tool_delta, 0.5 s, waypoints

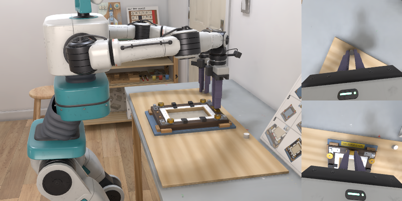R 249 503 1360, 0 100 0, 16 0 -99, 19. L 245 544 1674, 0 100 0, 73 0 -68, 19. Base. Camera 1350, -1 33 94, 100 3 0

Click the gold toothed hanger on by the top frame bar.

R500500504500500500495 L500500500500500500481 B500500500
